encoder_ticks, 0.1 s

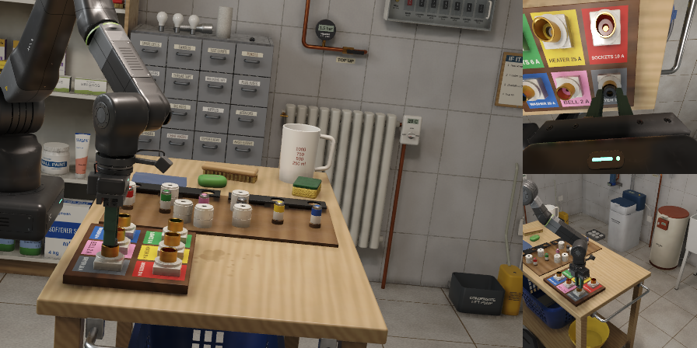R joints 50 44 81 0 55 -51, 347 -450 929, 0 0 -100, 1 -100 0, 23. Torso joints 476. Base. Camera 502 -1957 1447, 7 97 -24, 99 -4 10
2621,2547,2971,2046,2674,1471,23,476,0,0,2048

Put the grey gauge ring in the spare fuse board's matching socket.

2622,2550,2972,2046,2669,1471,17,476,0,0,2048
